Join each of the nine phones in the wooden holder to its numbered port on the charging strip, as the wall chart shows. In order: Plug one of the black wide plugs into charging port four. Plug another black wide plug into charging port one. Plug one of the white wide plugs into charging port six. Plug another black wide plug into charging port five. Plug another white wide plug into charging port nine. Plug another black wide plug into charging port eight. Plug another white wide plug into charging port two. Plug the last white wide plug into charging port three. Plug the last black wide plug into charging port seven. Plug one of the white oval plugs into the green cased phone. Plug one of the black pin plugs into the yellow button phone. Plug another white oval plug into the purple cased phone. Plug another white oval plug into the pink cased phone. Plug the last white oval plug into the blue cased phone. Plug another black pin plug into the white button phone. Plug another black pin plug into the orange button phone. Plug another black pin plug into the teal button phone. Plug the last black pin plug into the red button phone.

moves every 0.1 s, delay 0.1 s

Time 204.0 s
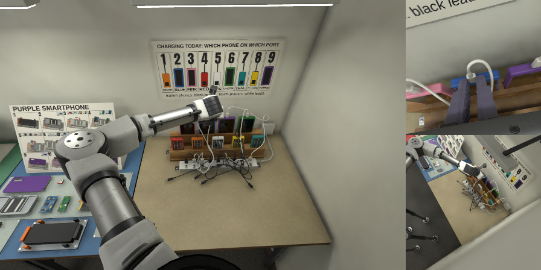C543 R509634417497572569600500504011e444578317 E497544

Re500495500
hold
hold
hold
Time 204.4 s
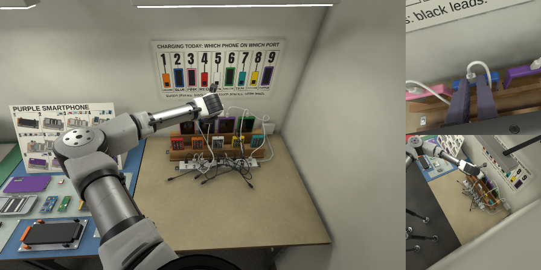C543 R509633417497572569600500504011e444577317 E497544

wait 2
R500500501501500500500
R501501501502499500500
hold
R500502501501500500500
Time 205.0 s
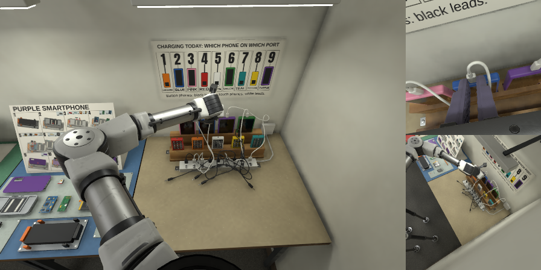C543 R509633417496571570600500505011e444578317 E497544

R500503501
R500504501
R500503502
R500502503
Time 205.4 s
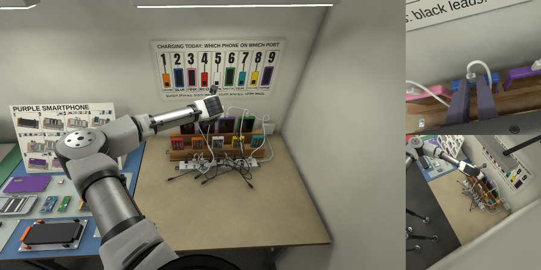C543 R509634418497571571600500505011e444578317 E497544

R500503502
R500504500
R500505500
R500507500
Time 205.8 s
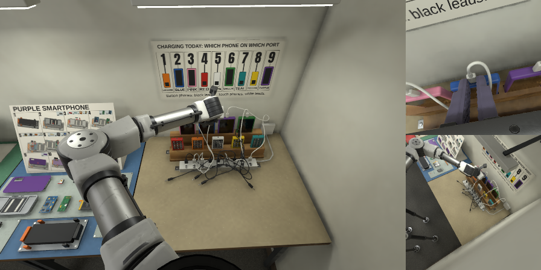C543 R509635418497570571600500505011e445579317 E497544

R500508500
R500509500
R500509500
hold
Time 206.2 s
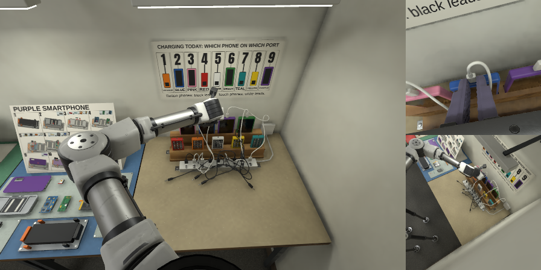C543 R509636418497570571600500505011e445581318 E497544

hold
R500501501500500500500
hold
hold
hold
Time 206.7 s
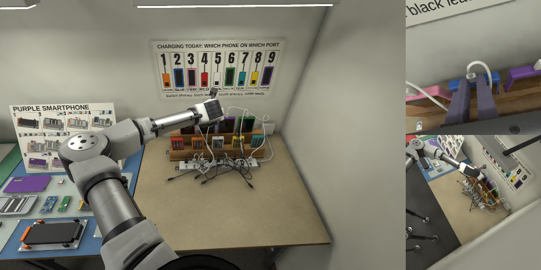C543 R509636418496570572600500505011e445581317 E497544

hold
R500500500
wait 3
R500501500500500500514
R500503500500500500511
R500505499499500500500
R500504500
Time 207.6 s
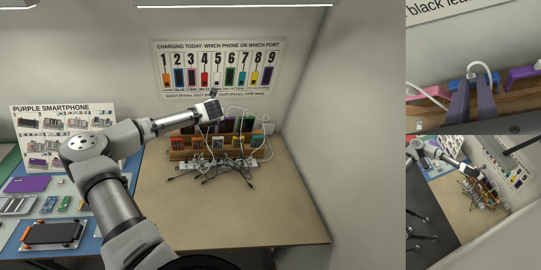C543 R509637418496570572600500505018e444581317 E497544

hold
hold
hold
R500499500
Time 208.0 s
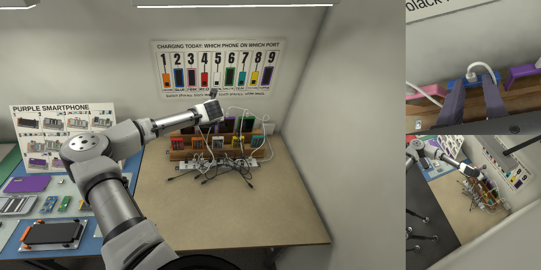C543 R509638418496570571600500505022e445581317 E497544

hold
R500498500
R500498499
R500496497
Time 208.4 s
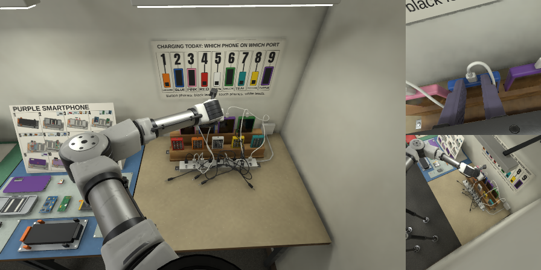C543 R509637418496570571600500505022e445581317 E497544

R500493494499500500505
R501489488498501500500
R501486482496504500509
R501485476491508500500e489479489
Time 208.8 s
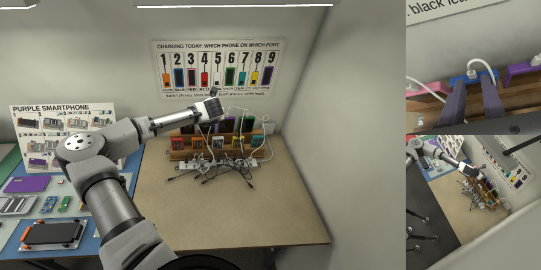C543 R509634415497571570600500504022e443579316 E497544

R502486471485512500510e491474489
R502491468478517502500
R502496467474521505503
R501500466472524507500
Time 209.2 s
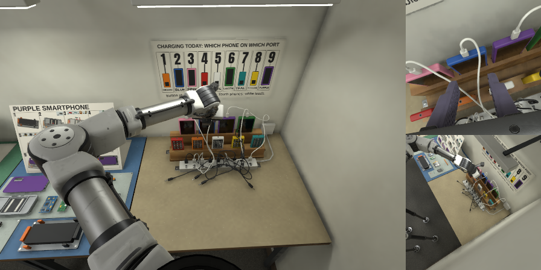C543 R510629404506584554599501487040e440570312 E497544

R501504464471524509500
R499509464471524512500
R498515465473524514500
R496525465475523516500e526499521
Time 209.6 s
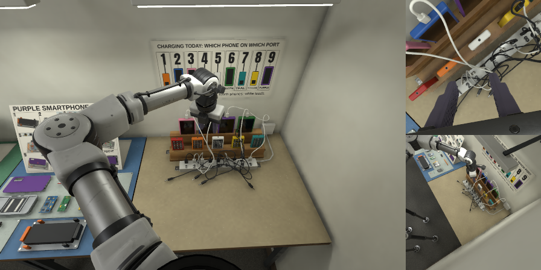C543 R510631387504600509587501450043e447566318 E497544

R495533465477522518500e527503521
R494541467480520518500e527510521
R495547469483519518500e527516520
R495549474487516516500e524520517
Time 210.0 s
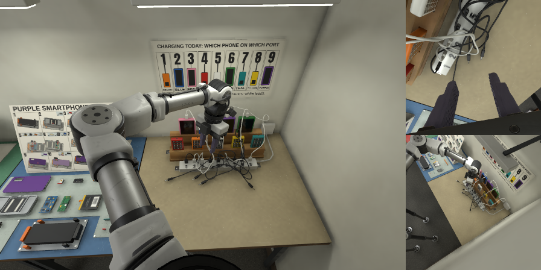C543 R507646373478595480567500426043e457570326 E497544

R496547479490512513500e523522515
R497544487494508508500e516523510
R499540493497504505500e512522507
R500534498e509520504
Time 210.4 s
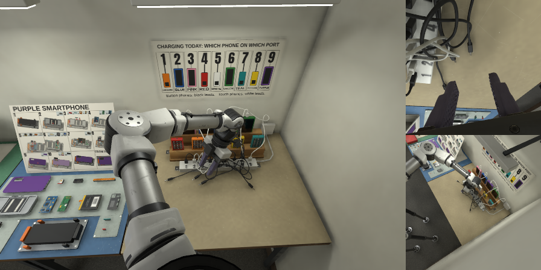C543 R506663365460588474554500416043e463577330 E497544

R500529500e506516502
R500520500
R500512500
R500506500
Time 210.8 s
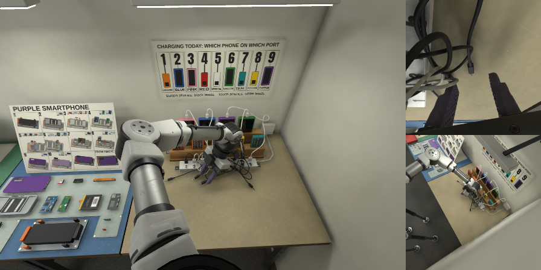C543 R506675365457586473554500416043e466584331 E497544

hold
R500500500500501500500
hold
hold
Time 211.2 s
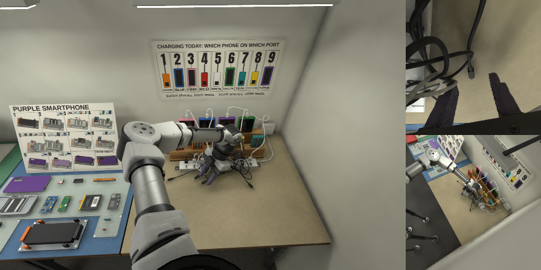C543 R506677364457587473553500415043e467585331 E497544

hold
hold
hold
hold
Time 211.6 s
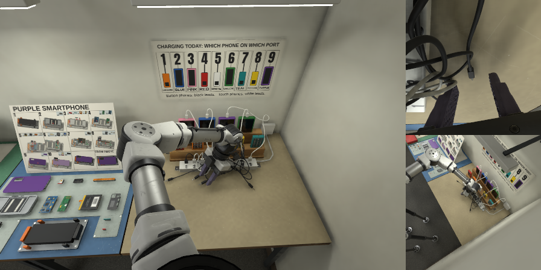C543 R506677364457587474553500415043e467585331 E497544

hold
hold
hold
R500500500500500500477
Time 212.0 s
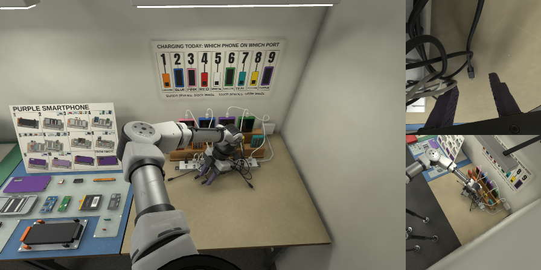C543 R506677364457587474553500415043e467585331 E497544

R500502500498502503500
R499503500496506507500
R499504499495508509500
R498504499495508510500
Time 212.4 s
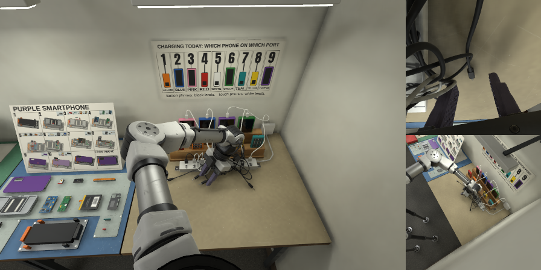C543 R506678364451583473548500412030e472586333 E497544

R499505500496506508500
R500506500
R500506500
R500506500
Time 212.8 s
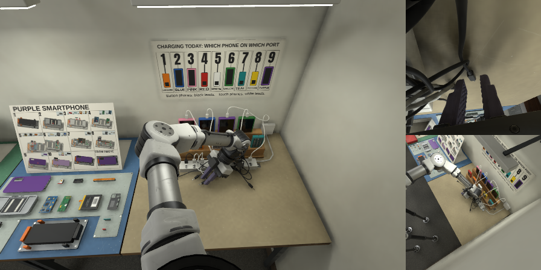C543 R505680364442577473542500409020e476589335 E497544

R500506500
R500506500
R500504500
R500503500
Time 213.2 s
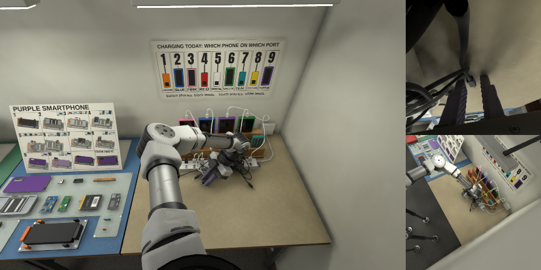C543 R505682364442577473542500409020e477590335 E497544

hold
hold
hold
hold
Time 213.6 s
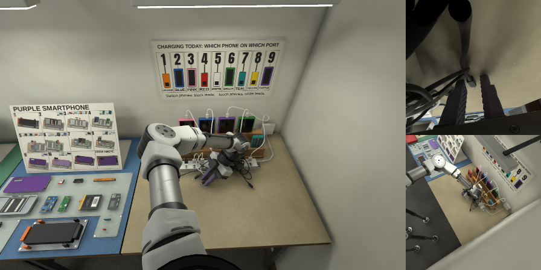C543 R505682365442577473542500409020e477590335 E497544

R500502500500500500480
R500501500
hold
hold
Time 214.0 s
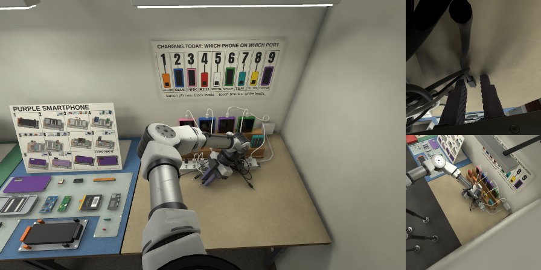C543 R505682364441576473542500409020e477590335 E497544

hold
hold
hold
hold
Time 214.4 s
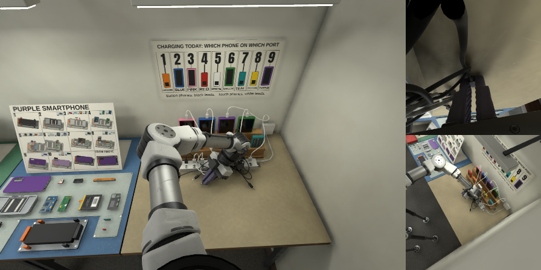C543 R505682364442577473542500409008e477590335 E497544

hold
R499500500
R500496500
R501491500
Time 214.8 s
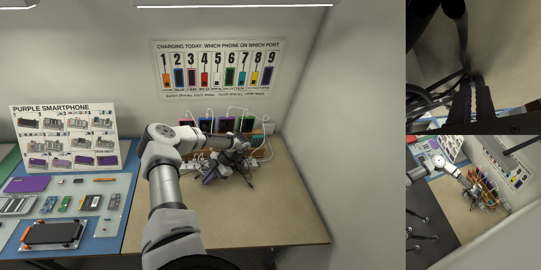C543 R505682364442577473542500409008e477589335 E497544

R501482501501499498500e495486500
R502472502502497496500e489479497
R504461504504493492500e481475494
R507453507506489488500e473472490
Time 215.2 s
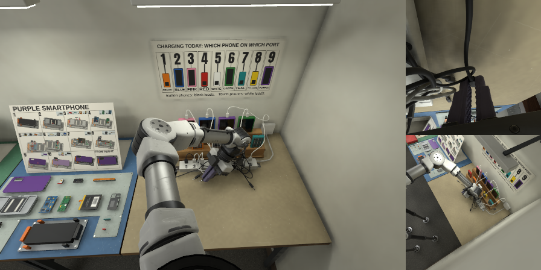C543 R506672365446579473545500411008e472582334 E497544

R509448511510485483500e467471485
R511447514514482480500e461473479
R512452516517480478500e460479476
R512459518519479478500
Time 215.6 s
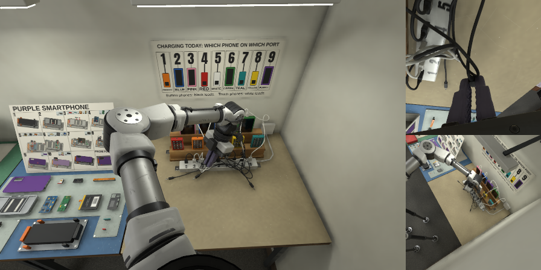C543 R509653369469592477561501421008e461572328 E497544

R512469521522478479500
R512476523525477481500
R511482524527476483500
R510486525528477485500e477501479
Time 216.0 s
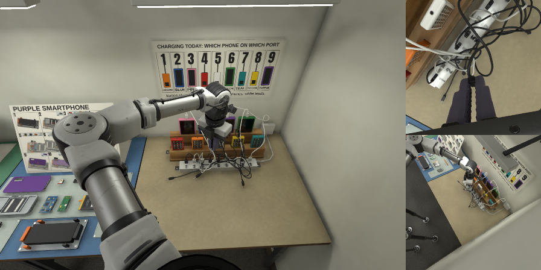C543 R515639378501600504584501445008e446569317 E497544

R509491527529477487500
R508495528530477490500
R508500528530478493500
R507504527528480496500
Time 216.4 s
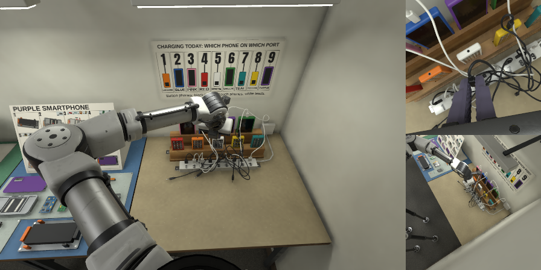C543 R518635389510588547597500478008e439571311 E497544

R506509523523484498500
R503513519517488500500
R501515514510493500500
R500514509504497500500e506511505
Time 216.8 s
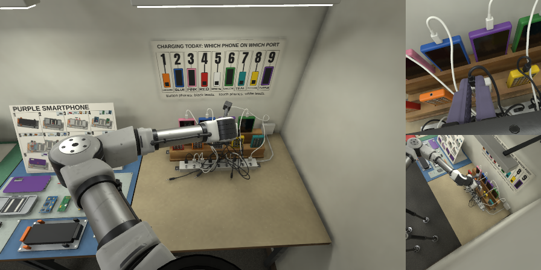C543 R521638399499567574600500501008e442582315 E497544

R500511504501499501500
R500506501
hold
hold
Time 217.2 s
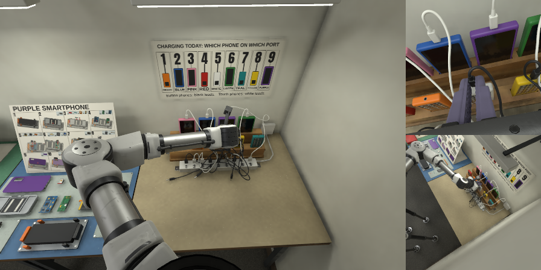C543 R521642401497564577600500504008e444585317 E497544

hold
R500501500
R500503499
R500505498
